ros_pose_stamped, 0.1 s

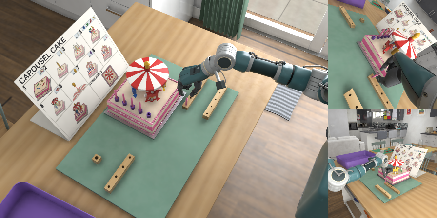R 559 -266 99, 6 3 -100, 86 50 7, 9, tips 15 30 125, 15 64 126, 7 43 74, -10 40 66, -21 39 59. Base. Camera 225 450 1143, 29 -48 -82, -86 -52 0
pose: {position: {x: 0.5586, y: -0.2659, z: 0.0991}, orientation: {x: 0.499, y: 0.866, z: 0.029, w: 0.017}}
gripper: {position: 0.0088}
thumb: {thumb_x: 0.0147, thumb_y: 0.0298, thumb_z: 0.1247}
index: {index_x: 0.0150, index_y: 0.0638, index_z: 0.1257}
middle: {middle_x: 0.0067, middle_y: 0.0435, middle_z: 0.0743}
ring: {ring_x: -0.0097, ring_y: 0.0399, ring_z: 0.0659}
little: {little_x: -0.0212, little_y: 0.0386, little_z: 0.0594}
base: {forward: 0.0000, left: 0.0000, turn_left: 0.000}

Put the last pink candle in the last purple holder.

pose: {position: {x: 0.5588, y: -0.2657, z: 0.0963}, orientation: {x: 0.499, y: 0.866, z: 0.029, w: 0.017}}
gripper: {position: 0.0086}
thumb: {thumb_x: 0.0147, thumb_y: 0.0292, thumb_z: 0.1245}
index: {index_x: 0.0149, index_y: 0.0637, index_z: 0.1257}
middle: {middle_x: 0.0066, middle_y: 0.0435, middle_z: 0.0744}
ring: {ring_x: -0.0097, ring_y: 0.0399, ring_z: 0.0660}
little: {little_x: -0.0210, little_y: 0.0386, little_z: 0.0595}
base: {forward: -0.0001, left: 0.0001, turn_left: 0.000}
